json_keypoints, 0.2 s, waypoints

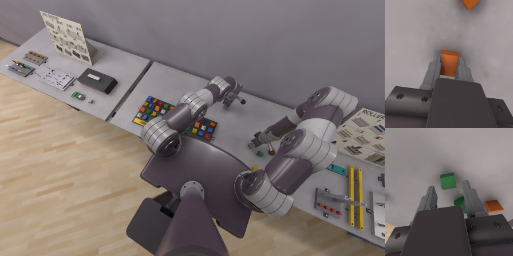R 368 -236 61, 1 0 -100, 80 -59 1, 48. L 569 34 27, 0 0 -100, 97 -24 0, 29. Base. Camera -7 25 888, 32 17 -93, 47 -88 0
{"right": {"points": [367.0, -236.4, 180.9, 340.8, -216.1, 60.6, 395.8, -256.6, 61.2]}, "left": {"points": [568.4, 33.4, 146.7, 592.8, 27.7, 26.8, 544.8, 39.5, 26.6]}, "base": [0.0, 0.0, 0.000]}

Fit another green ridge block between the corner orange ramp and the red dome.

{"right": {"points": [367.2, -236.6, 180.9, 341.0, -216.2, 60.6, 395.9, -256.7, 61.1]}, "left": {"points": [567.7, 34.5, 163.5, 586.5, 29.9, 43.6, 550.3, 38.7, 43.4]}, "base": [-0.1, -0.1, 0.000]}
